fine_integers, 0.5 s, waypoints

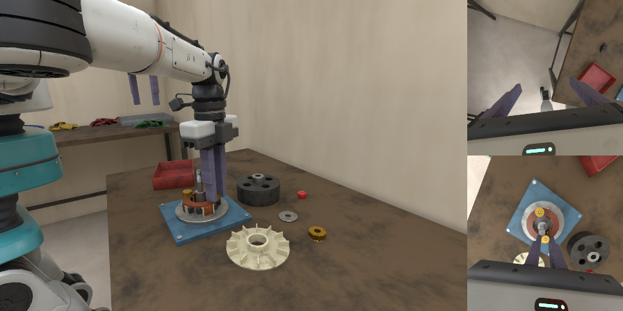R 311 -459 61, 0 0 -100, 100 4 0, 20. L 500 80 240, 0 0 -100, 0 -100 0, 128. Base. Camera -35 -801 292, 74 61 -29, 63 -78 -5
31076,-45860,6092,21754,22631,31,1958,49983,7973,23961,31405,6,-1,12800,0,0,0

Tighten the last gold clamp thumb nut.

31032,-45773,6107,24796,19224,29,3458,49971,7961,23952,31403,3,0,12800,-6,-4,1
